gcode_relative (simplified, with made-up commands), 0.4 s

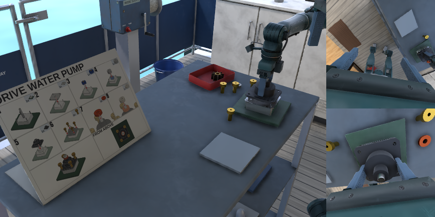R 395 -334 952, -1 -1 -100, -61 -79 1, 72. L 472 89 1267, 0 0 -100, 0 -100 0, 110. Base. Camera 860 672 1510, -8 -85 -53, -100 9 1

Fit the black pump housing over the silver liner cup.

T1 G91 G1 X-0.4 Y-0.1 Z-8.5 A0.0 B0.0 C0.0 S61.7
